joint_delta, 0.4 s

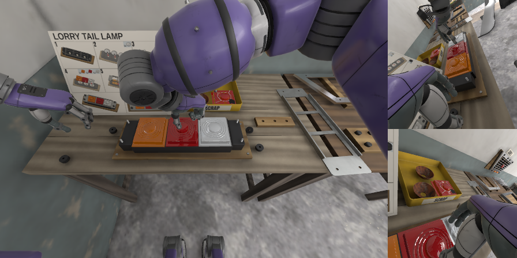R joints 129 4 -108 106 -99 102 -28, 433 17 96, 0 0 -100, 61 -79 0, 55, tips 15 11 124, 24 80 126, 6 81 125, -10 40 66. L joints 139 90 -117 108 120 -65 -58, 397 341 112, 0 0 -100, -37 93 0, 38, tips 15 -20 125, 24 -73 125, 6 -73 125, -10 -40 66. Torso joints 439. Base. Head 0 54. Camera 156 1 432, 58 0 -81, 0 -100 0

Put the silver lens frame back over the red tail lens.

R493552487531488487498498t500502500i500500500m500500500r500500500 L490495491496501511493499t500500500m500500500r500500500 T506 B500500500 E500499
